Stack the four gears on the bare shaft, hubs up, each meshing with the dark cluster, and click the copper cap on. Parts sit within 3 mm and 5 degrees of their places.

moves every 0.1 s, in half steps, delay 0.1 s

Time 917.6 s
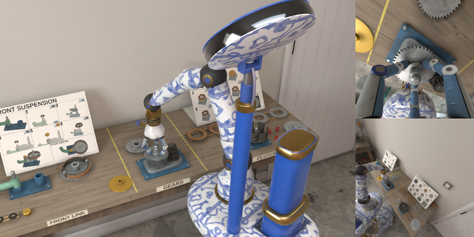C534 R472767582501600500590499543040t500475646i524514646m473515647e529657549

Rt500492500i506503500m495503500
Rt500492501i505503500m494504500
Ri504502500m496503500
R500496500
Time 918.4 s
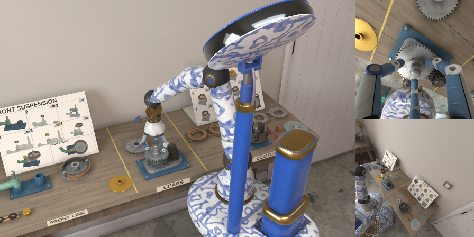C534 R472761582498600501590501543053t500467647i529517647m468518647e531656547

R495414511521500530500m502499500
R482422529522500531500
R463462552522500531500
R450504570524500529500
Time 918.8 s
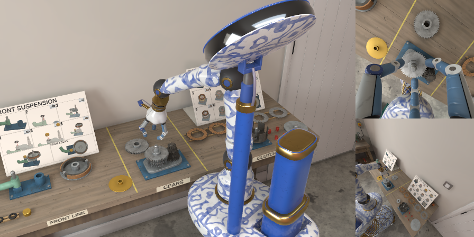C534 R469744587476596517589514544052t500467647i529517647m471517647e544652535

R446530579525500530500
R447540578523500526500
R451550573508502506500
R448562569491502481500e419538592
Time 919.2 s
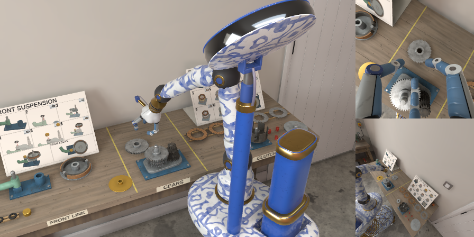C534 R457751603460587530585523547051t500467647i529517647m471517647e539653541

R453576562481500472500
R464584550478500472500
R473582537476500471500
R480574528476500471500
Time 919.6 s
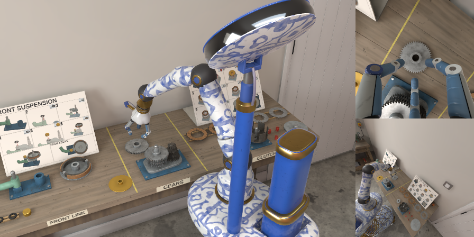C534 R448767615479596517589511544051t500467647i529517647m471517647e522664561

R487556518476500471500
R492538511479500475500
R497520505487502484500
R499508502
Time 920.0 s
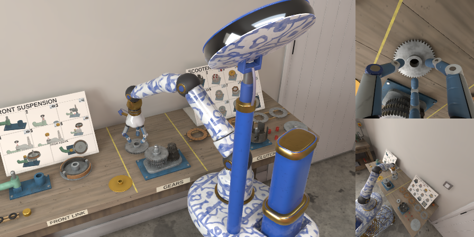C534 R446778618499600501590500543051t500467647i529517647m471517647e508680574

R501500498500500500500
hold
hold
R497508500
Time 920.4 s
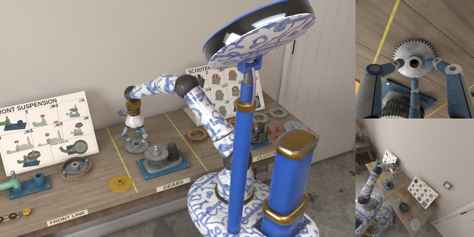C534 R446778618500600500590500543051t500467647i529517647m471517647e507682575

R497518500
R499524502
R500526500t500503500i498498500m502499500
R500524500t500505500i496497500m504498500
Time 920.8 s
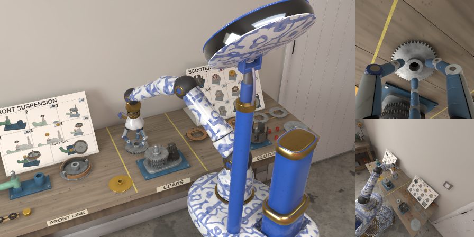C534 R446782618500600500590500543051t500467647i529517647m471517647e506683576

R500518500t500505500m504498500
Rt500505500i496498500m504498500
Rt500505500i496498500m504498500
Rt500505500i496498500m504498500
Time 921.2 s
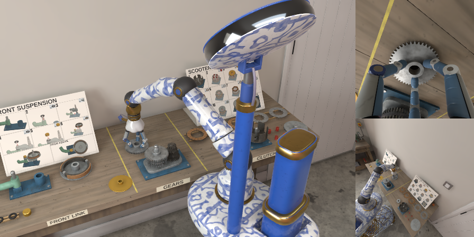C534 R446785618500600500590500543041t500472647i525514647m475515646e505685576

Rt500500499i496498500m504498500
Rt500506498i493496498m506496498
Rt500518492i479488489m521487489
Rt500530485i467481477m533481478
Rt500532482i464480473m536479474
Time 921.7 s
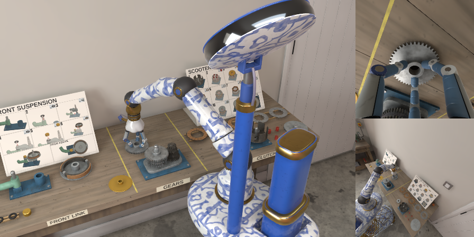C534 R446785618500600500590500543035t500475646i522512646m477513646e505685576

hold
R502498501t500530483i465480474m535479475
R502492501
R502480501
R500466500
R500446497
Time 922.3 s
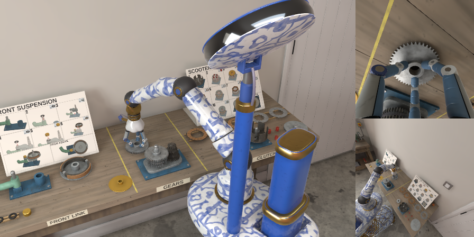C534 R446784618500600500590500543034t500476646i521512646m478513645e505684576

R502426494
R509408487
R516398477
R524400466
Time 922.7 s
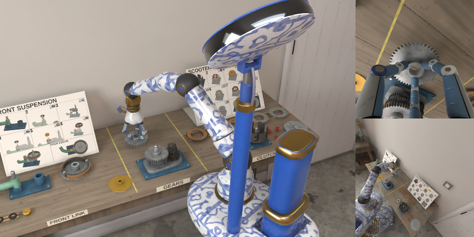C534 R447770617500600500590500543034t500476646i521513646m478513645e509678572

R533408454e545448461
R544432438
R555456426
R561478418
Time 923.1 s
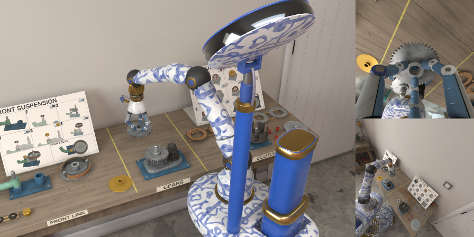C534 R454752608500600501590500543034t500476646i521513646m478513645e518667563

R560492415
R557498420
R550500433
R539500449
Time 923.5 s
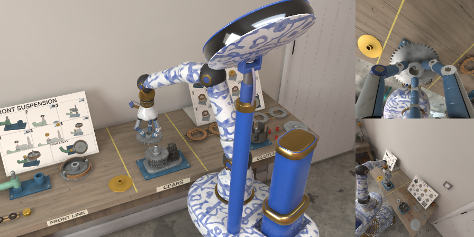C534 R466751591499600501590500543034t500476646i521513646m478513645e530657550

R526498464498502499500
R515498479
hold
hold
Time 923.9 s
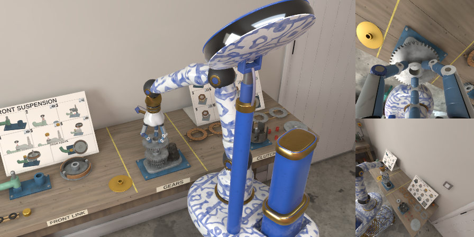C534 R472751582500600501591500542034t500476646i521513646m478513645e536654543

hold
R500502500500498500500
R500510500500496500500
R500514500
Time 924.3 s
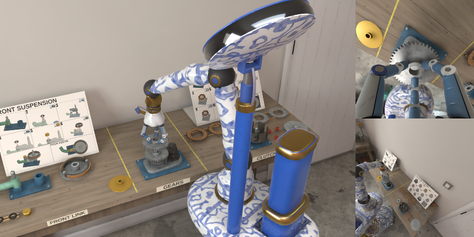C534 R472752582500600500591500542034t500476646i521513646m478513645e535654544

R501514498
R501514498
R500514500
R502514501
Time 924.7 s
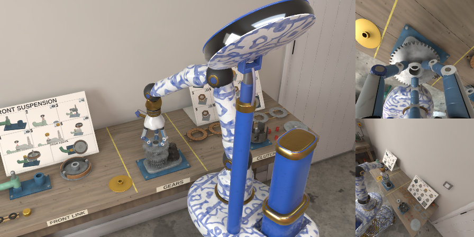C534 R472756582500600500590500543034t500476646i521513646m478513645e534655545

R502512501
R500512500t500529484i466478474
R500512500
R500512500
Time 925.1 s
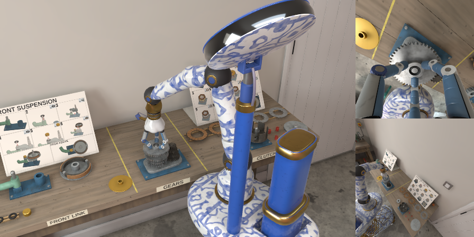C534 R472760582500600500590500543034t500476646i521513646m477513645e533656546

R500510500
R500506500
hold
hold
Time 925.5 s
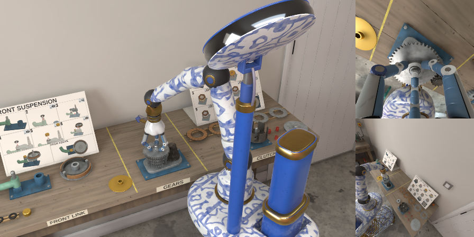C534 R472763582500600500590500543034t500476646i521512646m478513645e532656547

Rt500516493i481488490m520488490
Rt500501500i499500500m501500500
Rt500499500i501500500m499500500
Rt500499500i501500500m499501500
Rt500498499i501500499m499500499
Ri502501500m499501500
Rt500493500i506503500m495503500
Rt500494501
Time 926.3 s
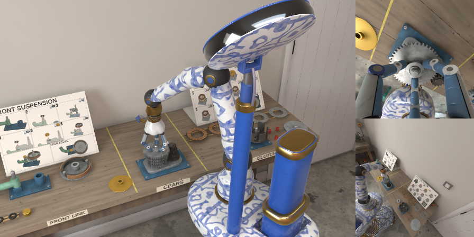C534 R472762582500600500590500543041t500472646i524514646m474515646e532656547

hold
R500496500m499500500
R500482500t500499500
R502464501500496500500
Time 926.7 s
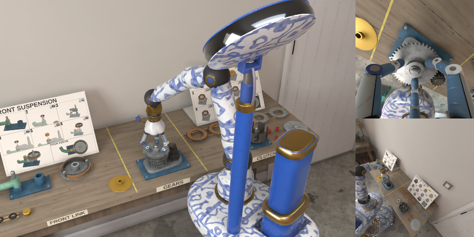C534 R472762582500600500590500543052t500467647i529517646m470517646e532656547

R502450501500482500500
R502440501501464498500t500502500i499499500m501499500
R507440507503442500500t500503499i496498499m503498499
R513444516509426501500t500509498i489494497m511494497
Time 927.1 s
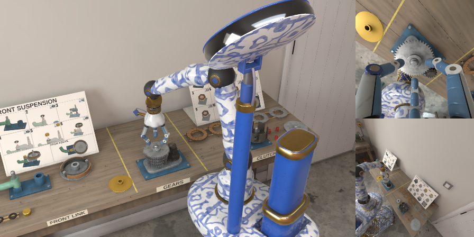C534 R473751583500600501580499560051t500467646i529516646m471517646e535654544

R522456528513416502500t500501500i499500500m501500500
R529468535519410501500t500506499i493496498m506496499
R534480542523406499500t500496501i505503502m495503502
R537490544525406496500
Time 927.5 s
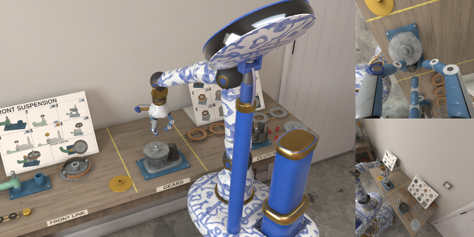C534 R477742589495599510529492595038t500473645i522513645m477513645e542652539

R535496544525408493500
R534496546527408490500m498501501
R535496544529408486500
R537498544530410485500
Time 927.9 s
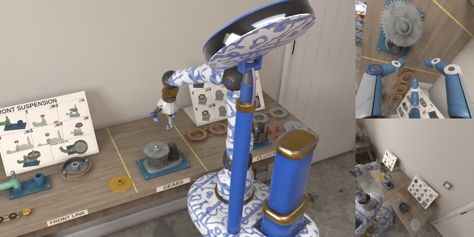C534 R485741599488597523462474589048t500468646i527516647m472516647e547651534

R537498544533410482500
R534498542533412477500
R533498540535414476500
R533500540536414474500
